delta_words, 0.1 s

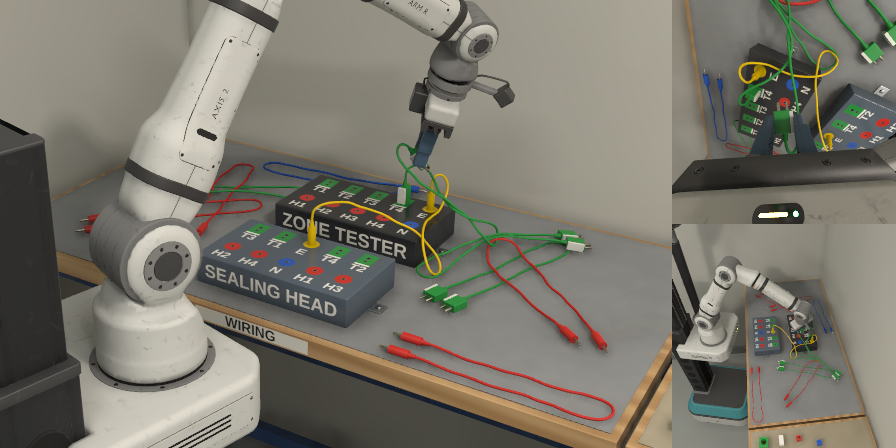R 147 626 1564, -24 95 22, -10 20 -97, 24. Base. Camera 805, 1 43 90, 100 -2 0

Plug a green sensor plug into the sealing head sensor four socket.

R left 26 up 1 near 22 cw 4 tipleft 9 close 24 B500500500
